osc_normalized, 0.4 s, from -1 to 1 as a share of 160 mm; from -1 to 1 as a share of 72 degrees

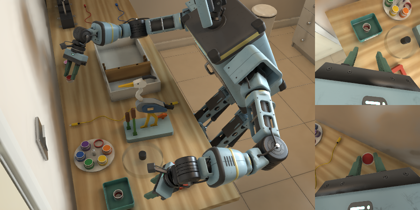R 772 -196 121, 49 40 -77, 64 -77 0, 34. L 567 510 112, 46 -34 -82, -60 -80 -1, 54. Base. Camera 713 1059 1079, -21 -68 -70, -95 30 0

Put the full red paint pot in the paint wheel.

[0.000, 0.000, 0.000, 0.000, 0.000, 0.000, 0.42, 0.000, 0.000, 0.000, 0.000, 0.000, 0.000, 0.03, -0.059, -0.038, 0.061]
